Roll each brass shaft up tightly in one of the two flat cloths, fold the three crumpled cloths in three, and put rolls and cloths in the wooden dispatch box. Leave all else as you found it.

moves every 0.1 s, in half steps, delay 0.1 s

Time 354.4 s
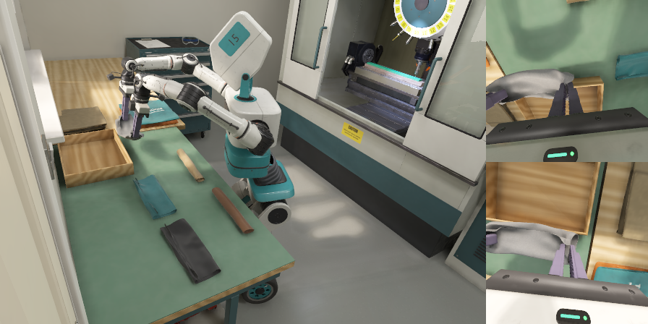C531 R365676629485598487449504586012e439614678 L390676587477597500548512413008e461605536

R460502458498500513500 L464502456496498511500
R460500460498500513500 L462502458495500509500e503502485
R460502460498500511500 L462502458497500509500e500502490
R461504462497500507500 L462504460499500506500
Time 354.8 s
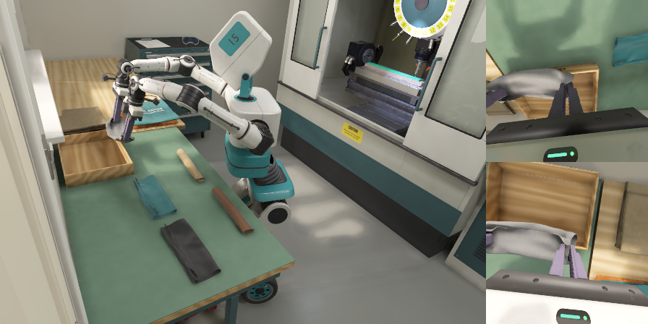C531 R357676620476596485450501586012e436615670 L382676577469595497548513413008e461605532

R463514466499500504500 L463514464
R466524471 L466522469
R471530477 L473530476
R476536482 L478536481
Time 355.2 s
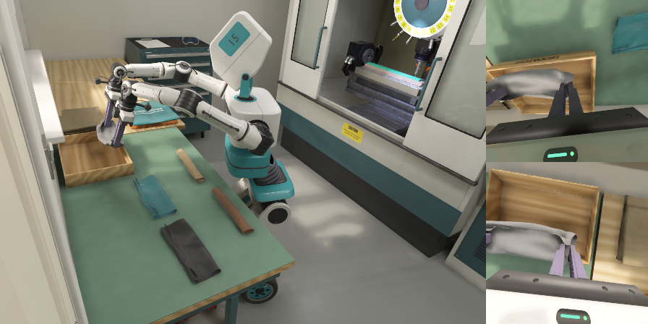C531 R349679613474595484450500586012e433621658 L374678569467594497548514413008e459610530

R484538489 L486538488
R491538495 L493538495
R496536499502500498500 L498536498
R498536498 L498536498500500498500
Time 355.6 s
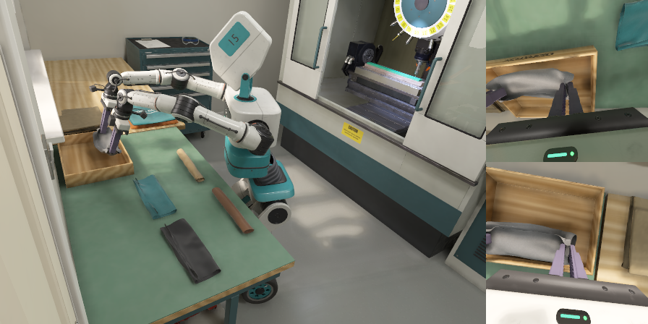C531 R345687610473595484450500586012e431627652 L370687566467594497548514413008e456615529

R498536498502500498500 L498536498502500498500e492516503
R498534500502502498500 L498536500502500498500e494514503
R500532500502502498500 L500532500502500498500e494514503
R498528500 L500528498502500498500
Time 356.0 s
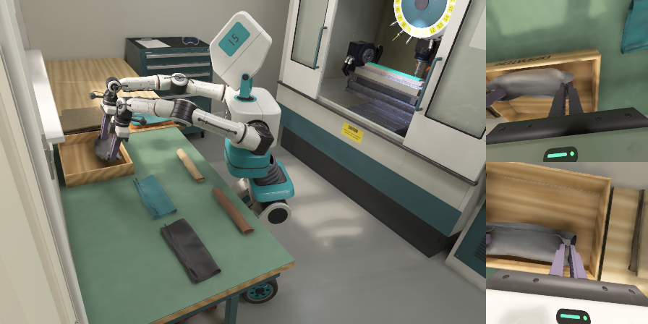C531 R345695610475596485450500587012e430632648 L370695566468595498548514413008e455619529

R500526500 L500524500
R500520500502498500500 L500518500
R500516502 L502516498
R500516500500500498500 L502518498
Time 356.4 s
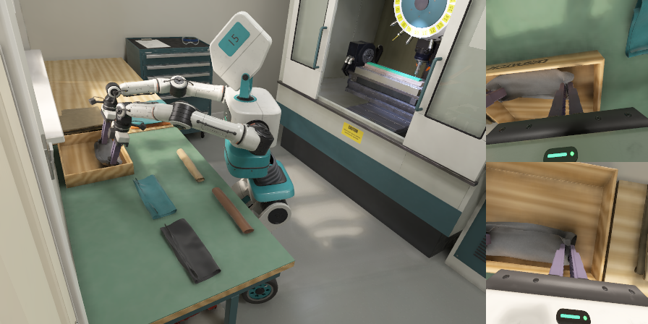C531 R344700610476596486450500587012e430635647 L370700566469595498548514413008e454621529

R498516502 L502516500502500498500
R498514502 L500514500
R498508502 L500508498
R498506502 L502506500
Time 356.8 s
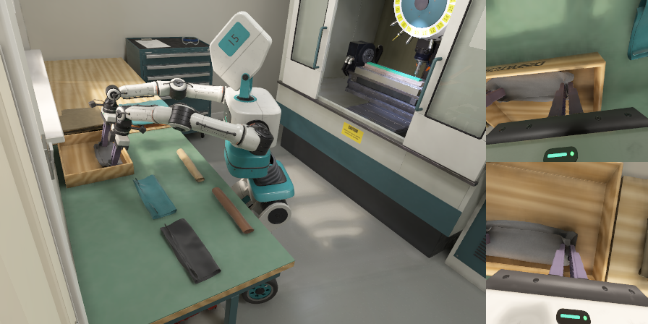C531 R344704610477596486450500586012e430637646 L370704565470595499548514413008e453623529

hold
hold
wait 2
R500500500500500500510 L500500500500500500509
R500500500500500500516 L500500498500500500518
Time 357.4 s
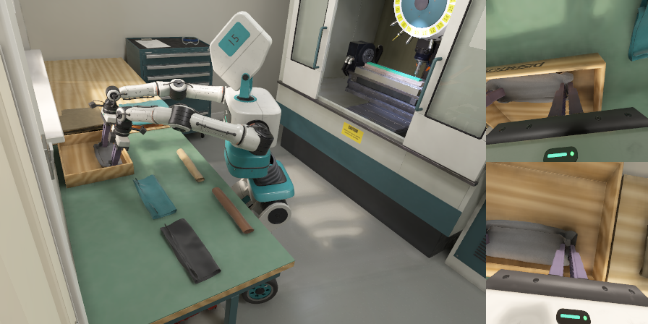C531 R344705610477596486450500587012e430638646 L370704565470595499548514413008e453623528

R499498504500500502500 L501500496
R495496507500500502524 L503498493500500500514
R495496507498500502500 L505494493
R497498505 L505494491
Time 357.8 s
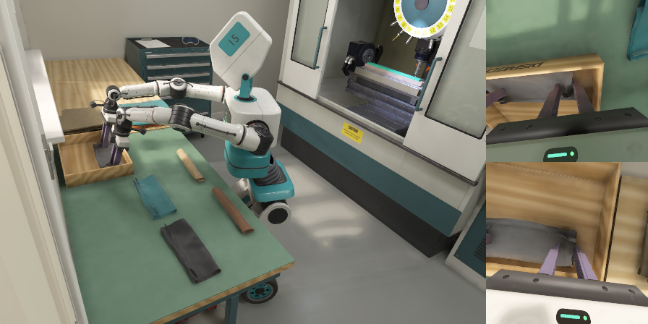C531 R344704611476596486450500587036e430637647 L371704564470595499548514413034e454623527

R495496509 L505496491
R497496507 L505496491
R499496504498500502500 L503496495e501500492
R500494502 L502494500e499506492
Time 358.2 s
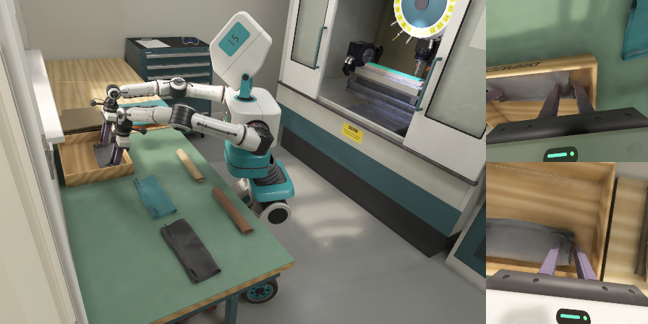C531 R343703613475596486450500586036e430637649 L372703562470595499548514413034e454621525

R501486504500500500500 L502488502
R502482502 L504482501
R504478501 L505476503
R507476503 L505476503
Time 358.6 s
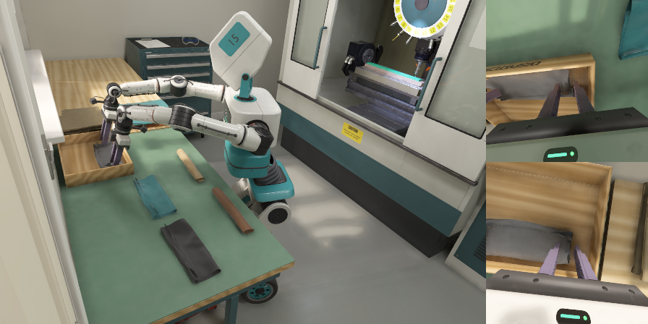C531 R343701613475596485450500586036e430635651 L372701562470595499548514413034e455621524

R505476503 L505478503
R505480503 L505480503
R504486501 L502486502
R502492502 L502492500
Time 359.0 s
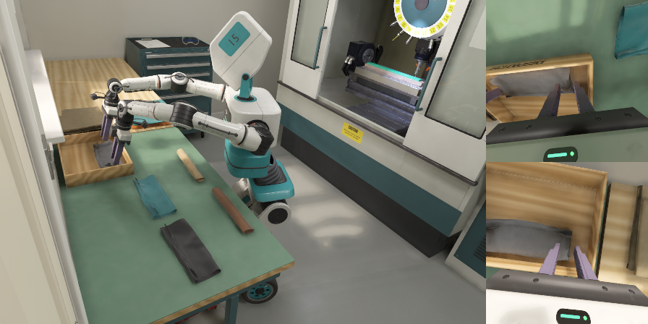C531 R344696614475596485450500587036e430631653 L373696563470595499548514413034e456619523

R500496500
hold
hold
R500502500
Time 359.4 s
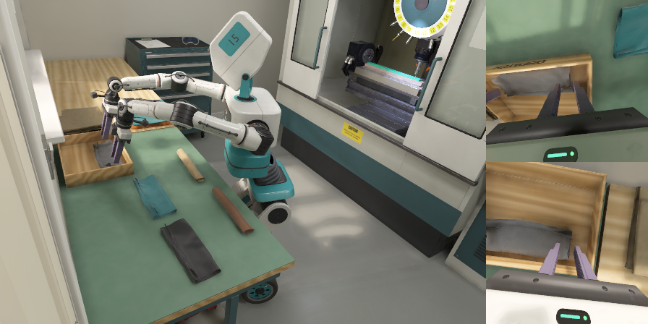C531 R344694614475596485450500586036e430631654 L374695563470595499548514413034e456618523

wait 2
R502496500 L500496502
R502490502 L502490502
R505480503 L504480501
R508472501502500498500 L508470501500500498504
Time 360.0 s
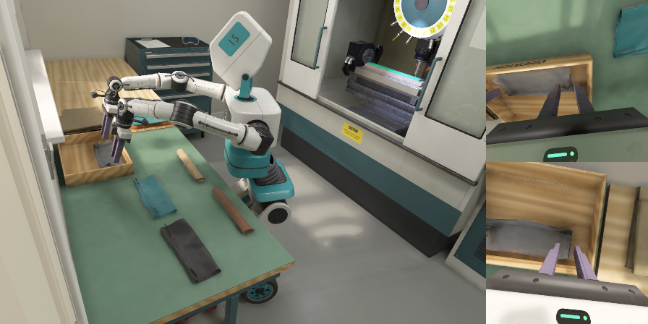C531 R345694614475596485450500586036e431630654 L374694563470595499548514413034e456618523

R514462498501500496500 L514462500499500496500
R525460492503500495504 L523460494499500494507
R545466478503500493500 L542466476501500492500e523466471
R562474461503500491507 L562474459501500492500
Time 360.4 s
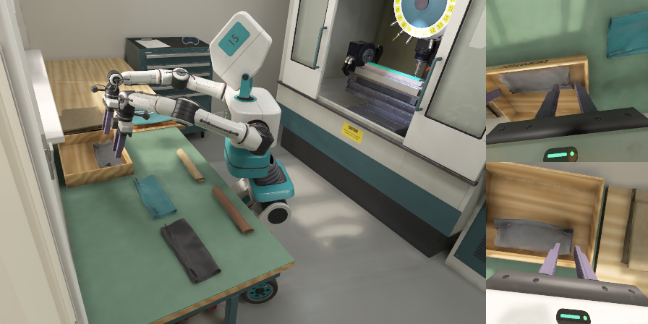C531 R348686613477596487450500586036e432626654 L377686563473596498548512413041e458614522

R572482447503500491500 L571484445501500492500
R572488438503500491509e511466492 L572490438502500489504
R570492435500500490500e511472482 L572492434502500489500
R569494433500498490500 L569494433503500491500
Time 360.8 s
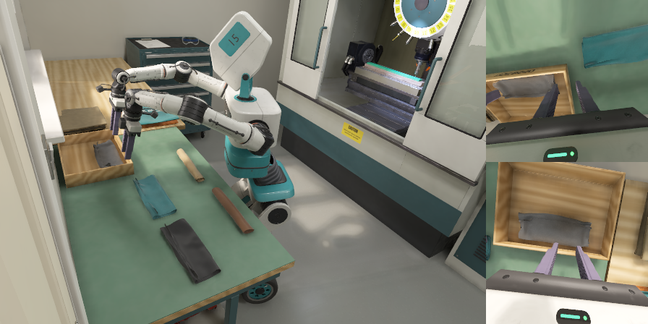C531 R363682602482598489450501587045e434618656 L392682552478598500549510413045e467607508

R566498435503498491500 L567498431501500492500
R563500434503500491504 L565502432501500492504e550496440
R561504434501500492500 L561504432501500492500e551500444
R557506435501500494500 L559506433501500492500e549506447
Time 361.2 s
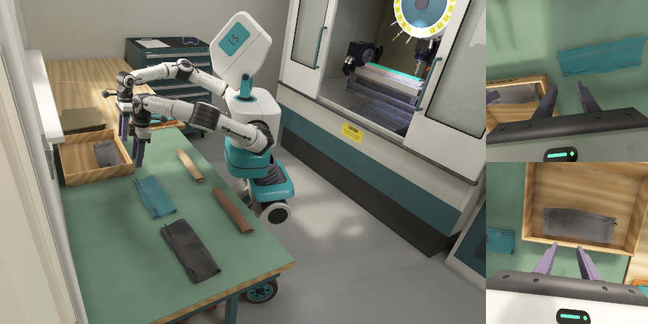C531 R377681587489599490450503586049e436614649 L407681537483599501549509413049e478605492

R556508435503500493500 L557508433501500492500e550512448
R557510435503500491503 L557510433501500492503
R556512435501500494500 L555512433501500492500e549536447
R550512440501498494500 L550512438501500494500e546540451
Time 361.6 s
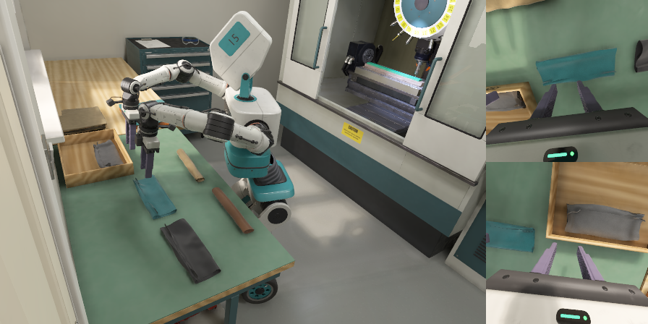C531 R390683573494599492450504587052e438613640 L420683522488599502550507413052e491608480

R530508464e500518476 L532510462
R510502490e488526500
R498500502e483532509
Re483536507
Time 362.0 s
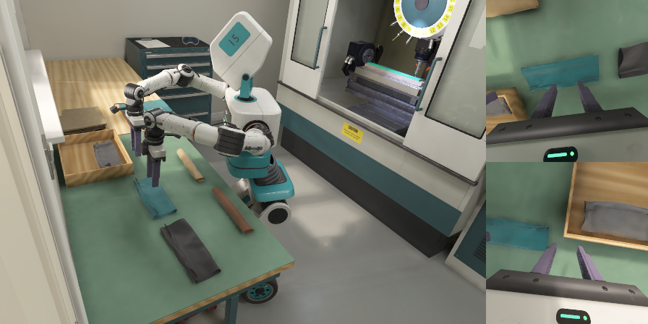C531 R398684564497600492450505586052e438617634 L427684513491600503550507413052e498614473

Re487532504 L500500500500500498500
R505502493e491526495 L506502491
R527512467502500498500e503520469 L526510465499500496500
R543518446503500495500e513514449 L543518446501500496500
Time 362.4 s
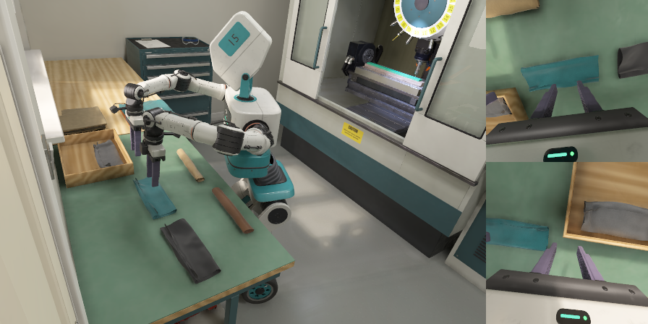C531 R398684564497600492450505586052e435624635 L428685512492600502550506413052e498614473

R540520450503500495500e514514451 L541520448503500495500e543538468
R528520463 L531520458e532540474
R521522470502500498500 L525522467499500496500
R519524472502500498500 L521524470
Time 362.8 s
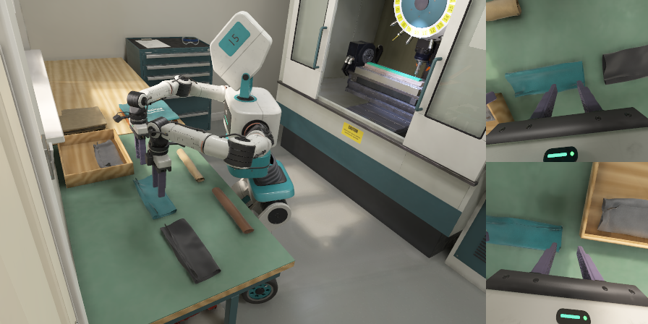C531 R406689554500600494450505586052e437627626 L436689501495600504550506414052e507621466

R518526474502500498500 L519526472502500498500
R515528479 L516528477502500498500
R512526486 L513526483500500498500
R506520491500500500500 L508520488500500498500
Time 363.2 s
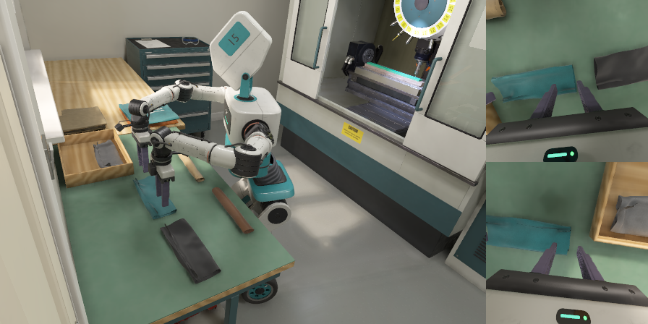C531 R410694548502600496450505586052e440630619 L440695495497600505550506414052e512626463

R503514493 L505514493e503518495
R501510496 L501510496
hold
hold
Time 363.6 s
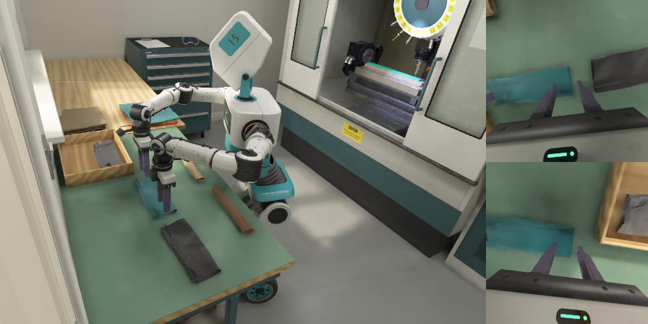C531 R411698546502600496450505586052e440632618 L442698494497600504550505414052e513629462

hold
E513500
E539500
E568500
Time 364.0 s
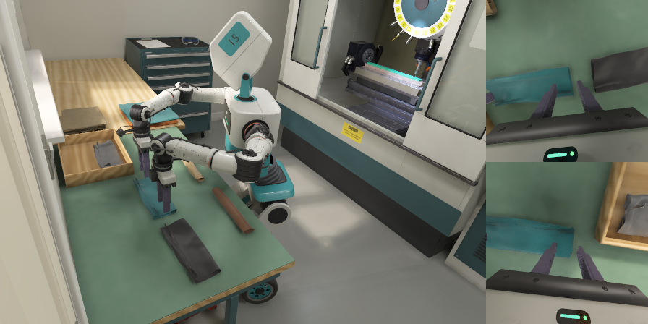C531 R411698546502600496450505586052e440632618 L441698494497600504550505414052e513629462

E585500
E582500
E557500
hold
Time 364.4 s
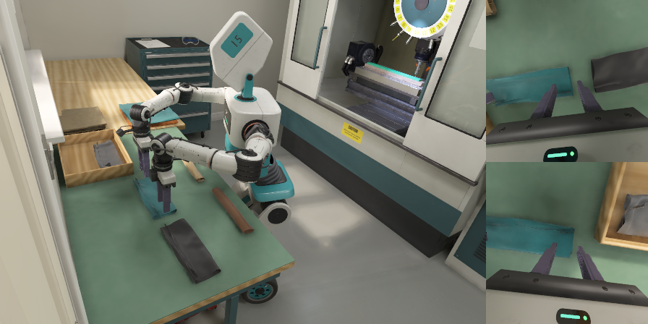C531 R411698546502600496450505586052e440632618 L441698494497600504550505414052e513629463

hold
hold
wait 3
R500502500 L500502500
R500506500 L499506502
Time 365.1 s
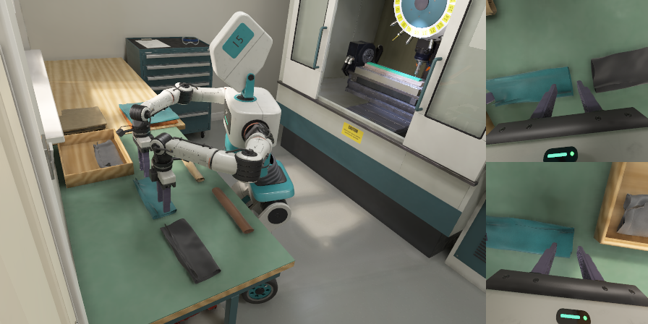C531 R411698546502600496450505586052e440632618 L441698494497600504550505414052e513629463

R502512501 L501512504
R502516501 L501516504
R501520498 L499520504
R501524498 L499522504
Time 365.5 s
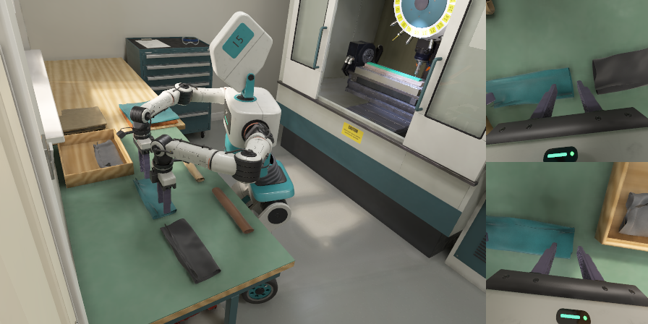C531 R411700546502600496450505586052e440633618 L442700494498600504550505414052e512630462

R501524498 L499524504
R500522500 L499524504
R500518500 L499518504
R500512500 L499512502
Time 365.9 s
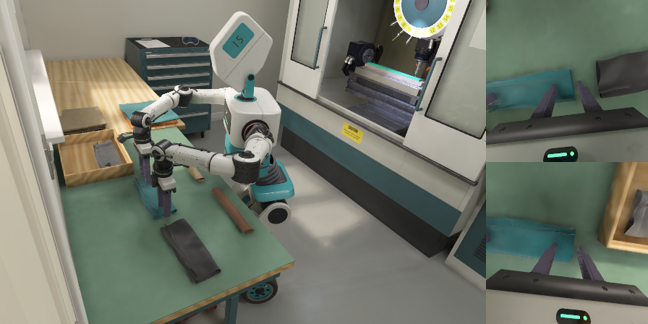C531 R411706546502600496450505586052e439636618 L441706495497600504550505414052e512631462

R500508500 L500508500
R500506500
R500504500 L500504500
hold
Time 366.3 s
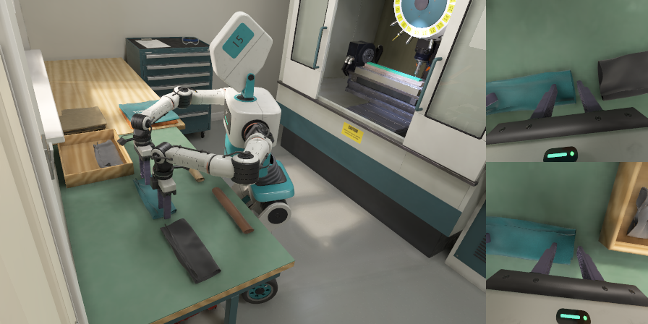C531 R411708546502600496450505586052e439637618 L441708495497600504550505414052e511632462

R500502500501500498500
R500502500501500498493 L500502500500500500494
hold
hold
